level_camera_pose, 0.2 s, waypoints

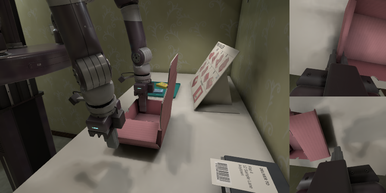R -96 302 413, 6 97 24, -27 24 -93, 0. L -13 334 708, 1 100 3, -27 3 -96, 14. Base. Camera 365, -1 37 93, 100 3 0
R476575353506597524473524407000 L497584427501600503473503404014 B500500500

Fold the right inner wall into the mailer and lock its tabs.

R478576360508595531473532409033 L497584427501600503473503404009
